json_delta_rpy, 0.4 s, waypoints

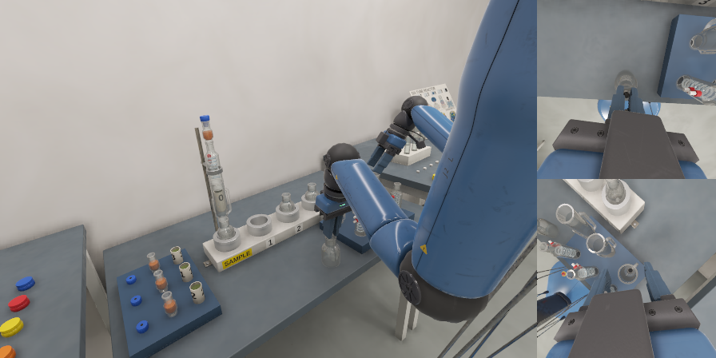R 525 -292 185, 32 38 -87, 76 -64 0, 61. L 443 40 109, 17 -3 -99, -17 -98 0, 12. Camera 41 509 533, 76 -53 -39, -60 -80 -9

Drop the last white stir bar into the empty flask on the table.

{"right": {"position": {"x": -0.3, "y": 0.2, "z": 0.6}, "rotation": {"roll": -0.1, "pitch": 0.2, "yaw": -0.1}}, "left": {"position": {"x": 0.0, "y": 0.0, "z": -8.0}, "rotation": {"roll": -0.1, "pitch": -0.2, "yaw": -0.2}, "grip": 0.09}}
